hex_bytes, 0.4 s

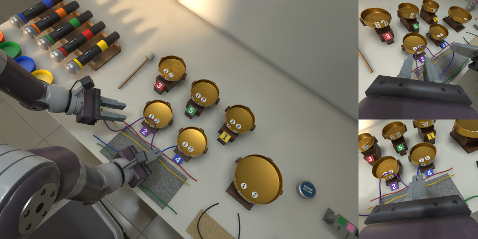R -6 662 171, 63 60 49, 61 0 -79, 2. L -118 637 295, 82 56 10, 12 -1 -99, 30. Camera 749, 9 91 40, 100 -10 0

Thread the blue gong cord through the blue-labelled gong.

80B83F904800800800FEA800800800800800800AEC
